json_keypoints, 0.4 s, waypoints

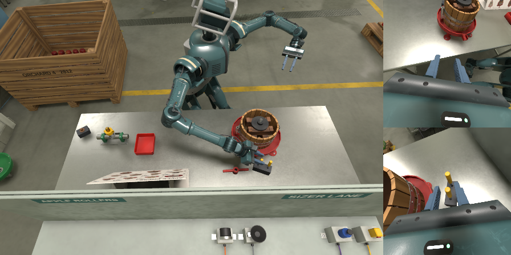R 608 -319 126, 69 44 -57, 54 -84 0, 34. L 437 234 234, 21 -76 -62, -96 -26 -1, 34. Base. Camera 660 -859 1116, -38 40 -84, 77 64 -5
{"right": {"points": [525.6, -372.4, 195.1, 593.6, -296.1, 126.5, 623.0, -341.8, 126.3]}, "left": {"points": [411.9, 324.8, 307.7, 410.9, 226.6, 233.5, 463.3, 240.9, 233.8]}, "base": [0.0, 0.0, 0.000]}

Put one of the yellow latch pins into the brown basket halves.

{"right": {"points": [525.8, -372.4, 194.9, 602.9, -310.5, 126.3, 613.9, -327.6, 126.2]}, "left": {"points": [412.0, 324.9, 307.5, 411.0, 226.6, 233.5, 463.4, 240.9, 233.7]}}
